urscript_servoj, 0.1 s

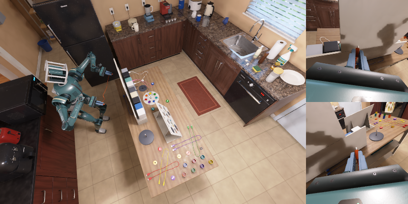R joints 85 57 -64 129 42 -84 66, 521 -214 339, 90 0 -44, 0 -100 1, 10. L joints 117 61 -98 130 48 -72 77, 515 215 353, 91 -1 -42, -1 -100 1, 11. Torso joints 384. Base. Camera 1215 -906 1508, -10 53 -84, 99 7 -8
servoj([1.4762, 0.9888, -1.1114, 2.2490, 0.7281, -1.4744, 1.1444]) # right
rq_move(231) # right
servoj([2.0413, 1.0586, -1.7034, 2.2652, 0.8380, -1.2613, 1.3495]) # left
rq_move(230) # left
set_torso([0.384])
set_base([0.000, 0.000, 0.0000])

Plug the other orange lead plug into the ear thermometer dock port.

servoj([1.4862, 1.0135, -1.0950, 2.2637, 0.7458, -1.4750, 1.1292]) # right
rq_move(255) # right
servoj([2.0349, 1.0673, -1.7065, 2.2615, 0.8318, -1.2630, 1.3459]) # left
rq_move(255) # left
set_base([0.000, 0.000, 0.0001])
